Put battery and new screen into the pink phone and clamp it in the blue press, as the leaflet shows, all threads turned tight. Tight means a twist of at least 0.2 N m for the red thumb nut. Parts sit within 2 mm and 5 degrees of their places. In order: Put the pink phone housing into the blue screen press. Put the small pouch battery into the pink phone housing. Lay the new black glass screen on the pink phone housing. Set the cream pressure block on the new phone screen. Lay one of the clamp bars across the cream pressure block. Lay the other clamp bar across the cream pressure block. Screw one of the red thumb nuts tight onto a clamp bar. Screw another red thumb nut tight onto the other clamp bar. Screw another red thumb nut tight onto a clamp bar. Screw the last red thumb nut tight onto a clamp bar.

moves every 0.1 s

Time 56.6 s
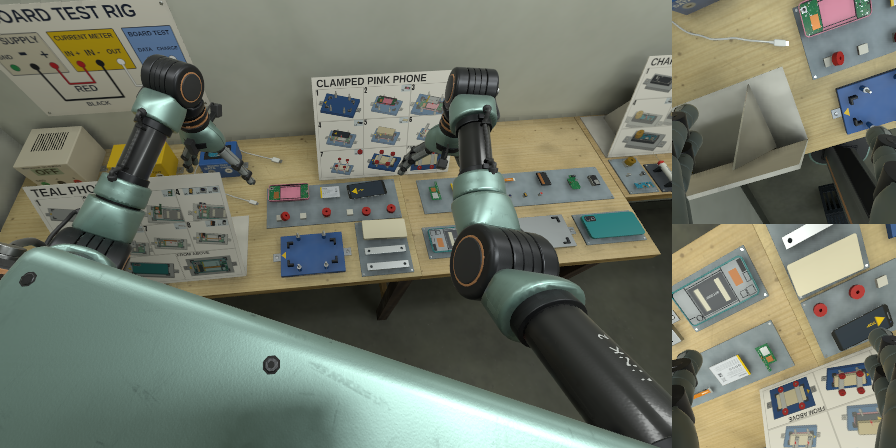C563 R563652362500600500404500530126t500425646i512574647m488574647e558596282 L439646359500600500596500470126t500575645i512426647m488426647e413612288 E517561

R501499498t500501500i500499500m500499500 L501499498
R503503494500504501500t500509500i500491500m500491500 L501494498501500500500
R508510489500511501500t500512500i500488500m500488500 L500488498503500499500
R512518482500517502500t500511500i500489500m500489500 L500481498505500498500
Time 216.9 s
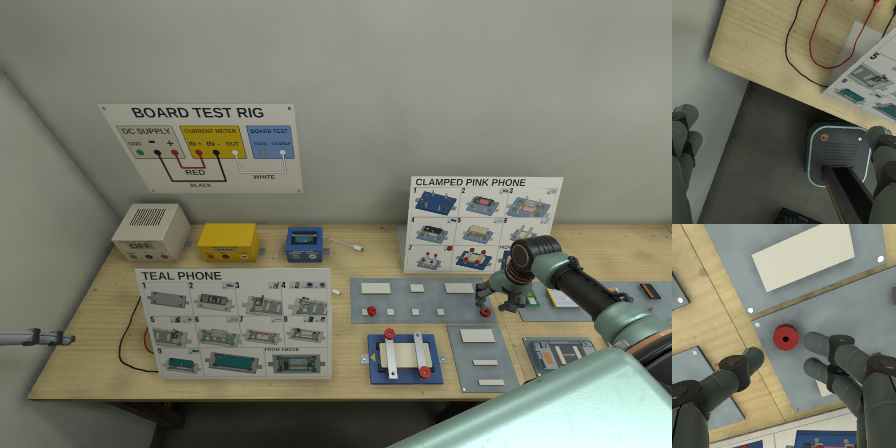C551 R610696344500600500405500530031t500476645i512523646m488523646e618607270 L374634290494598516594500534126t500575645i512426647m488426647e385605207 E480549

hold
R500508501
R501517501
R500523501
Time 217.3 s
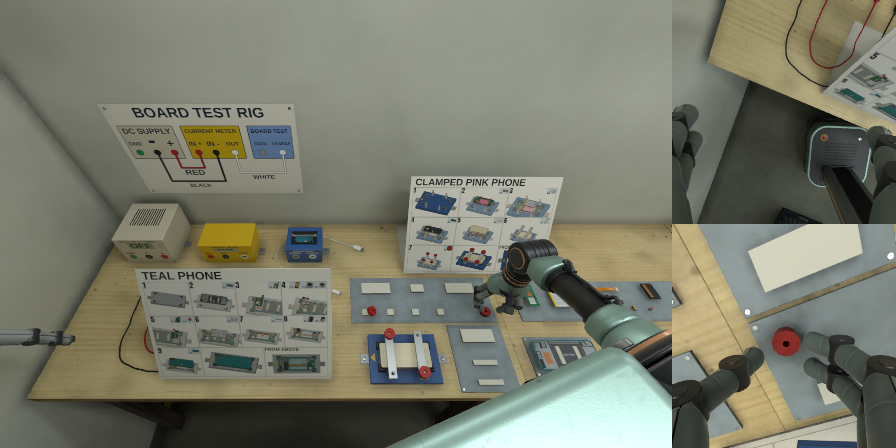C551 R610701345500600500405500531030t500476645i512523646m488523646e615610271 L374634290494598516594500534126t500575645i512426647m488426647e385605207 E480549

R500521500
R499514499
R500506498500500500500
R500501499
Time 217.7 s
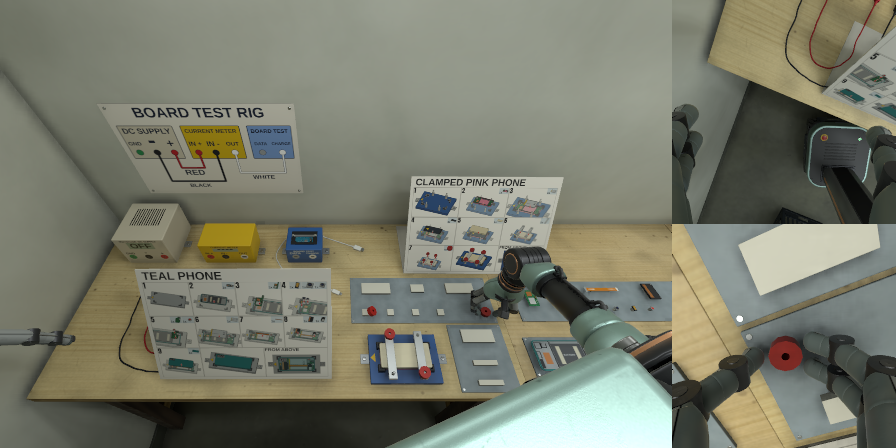C551 R610706345500600500405500530030t500476645i512523646m488523646e611614272 L374634290494598516594500534126t500575645i512426647m488426647e385605207 E480549

hold
hold
Rt500504500i500496500m500496500
Rt500505500m500495500
Ri500495500
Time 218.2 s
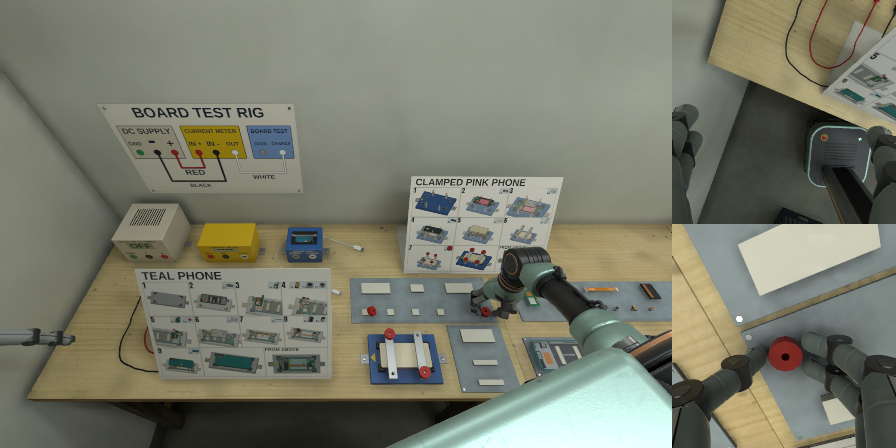C551 R610706345500600500405500531025t500478645i512521646m488521647e611614272 L374634290494598516594500534126t500575645i512426647m488426647e385605207 E480549

Rt500505500i500495500m500495500
Rt500505500m500495500
Rt500501500i500499500m500499500
Rt500505498i500497499m500497499
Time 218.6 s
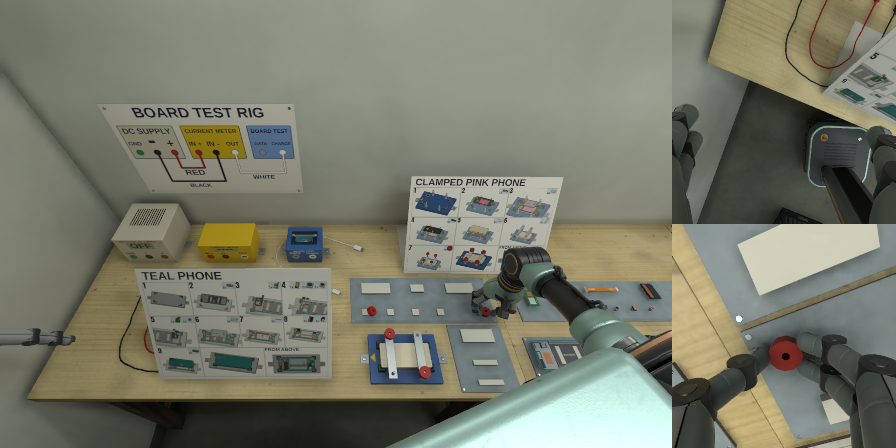C551 R610706345500600500405500531020t500481646i512518647m488518647e611614272 L374634290494598516594500534126t500575645i512426647m488426647e385605207 E480549

Rt500510496i500493497m500493497
Rt500513494i500490496m500490496
Rt500512495
Rt500512496i500490497m500490497
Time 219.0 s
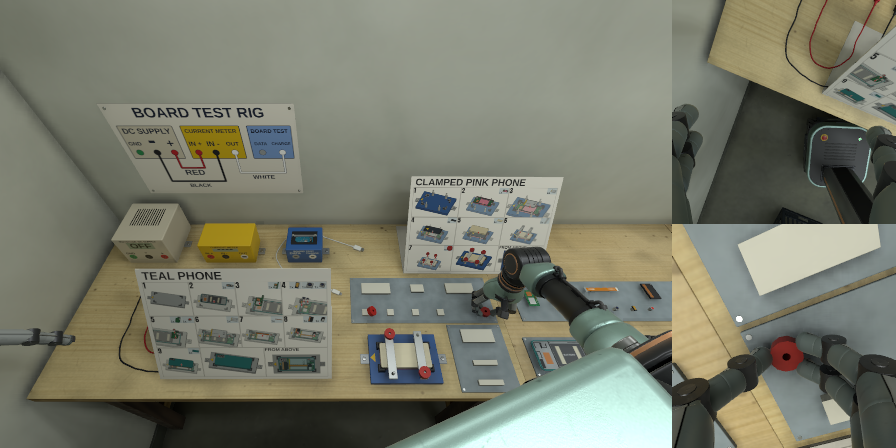C551 R610706345500600500405500531018t500482645i512517646m488517646e611614272 L374634290494598516594500534126t500575645i512426647m488426647e385605207 E480549

Rt500512496
hold
R500497499
R500489499
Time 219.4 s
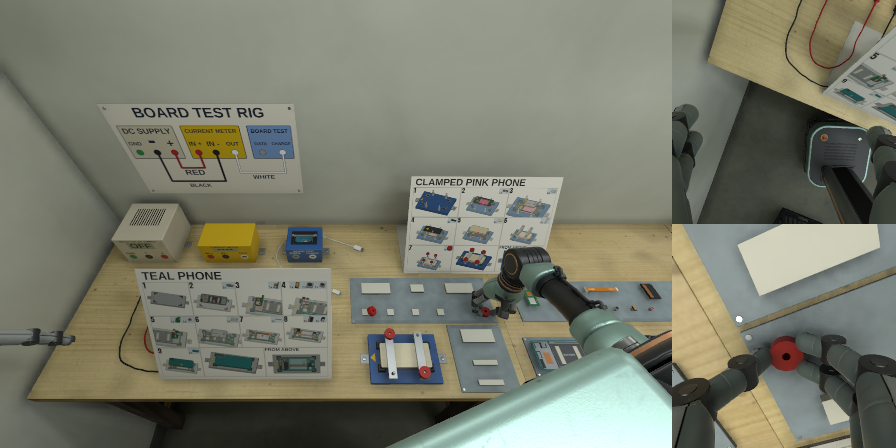C551 R610706345500600500405500531018t500482645i512517646m488517646e611614272 L374634290494598516594500534126t500575645i512426647m488426647e385605207 E480549

R500479499
R497467498500496500500
R491460496500489500500
R478467491500474500500
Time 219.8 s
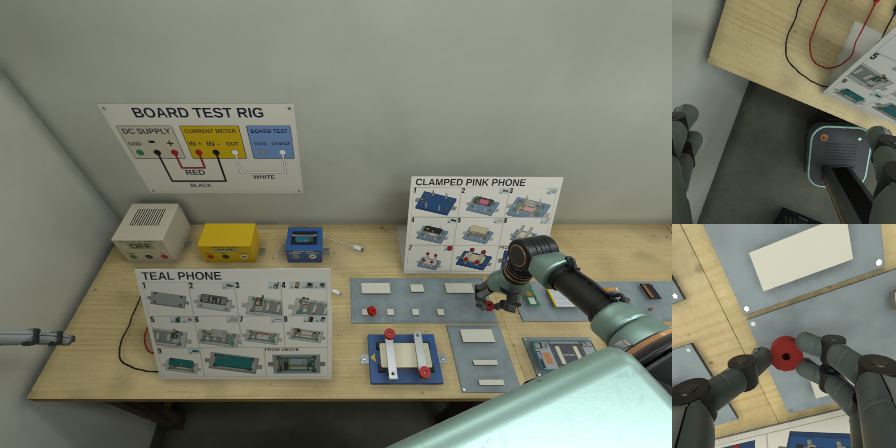C551 R608694344500600501403500524018t500482645i512517646m488517646e619607270 L374633290494598516594500534126t500575645i512426647m488426647e385605206 E480549

R465479486500460500500
R456490483500452500500
R454496483500450500500
R452499482499449500500
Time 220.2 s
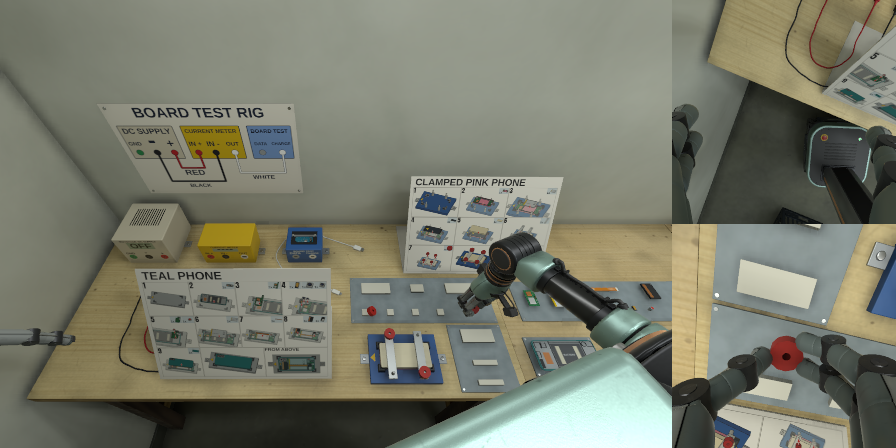C551 R592689338500600501408501462018t500482645i512517646m488517646e618609266 L374634290494598516594500534126t500575645i512426647m488426647e385605207 E480549

R453500483499450500500
R452500483500449501500
R453499483500450501500
R454499483500451500500
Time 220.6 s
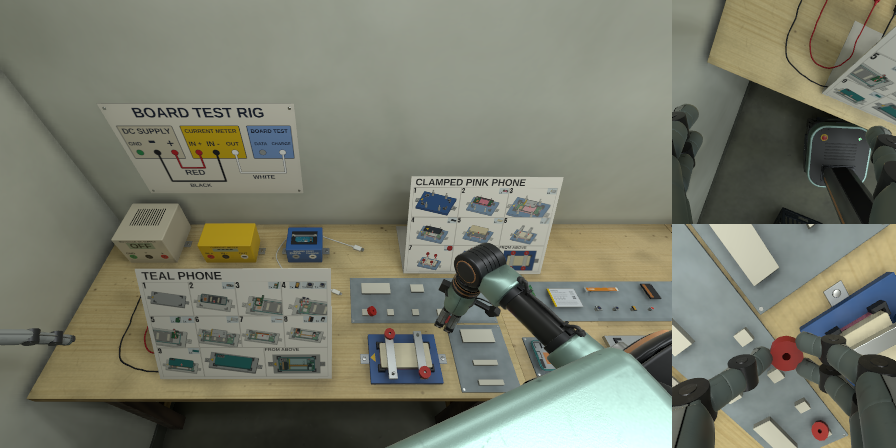C551 R572689331500600500456500410018t500482645i512517646m488517646e606621260 L374634290494598516594500534126t500575645i512426647m488426647e386605207 E480549

R457501484500453500500
R469506488500461500500
R481511492500471500500
R492511496500484500500
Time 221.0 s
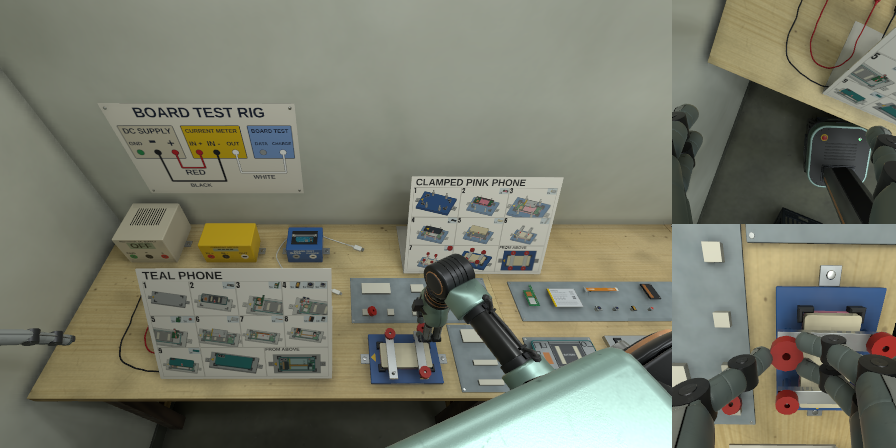C551 R559691327500600500511500401018t500482645i512517646m488517646e592629254 L375634290494598516594500534126t500575645i512426647m488426647e386605207 E480549

R498506498500494500500
R501502500
hold
hold
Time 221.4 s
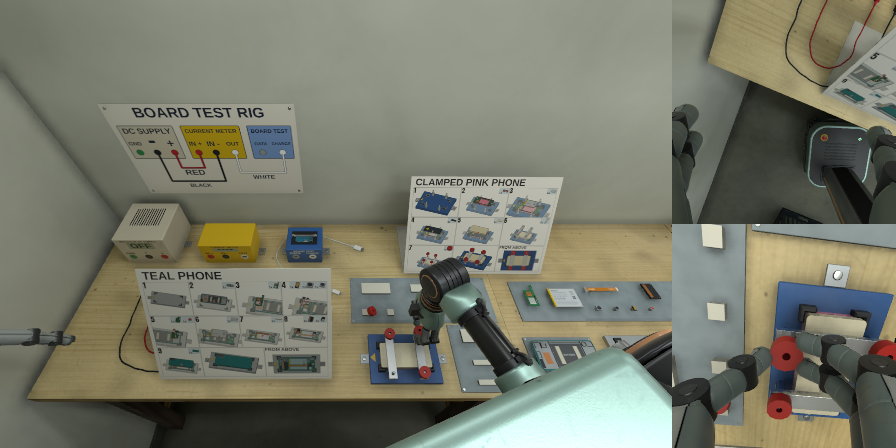C551 R558693326500600500516500401018t500482645i512517646m488517646e589630253 L374634290494598516594500534126t500575645i512426647m488426647e386605207 E480549

hold
R500501498
R500503498
R501504499
R501504499
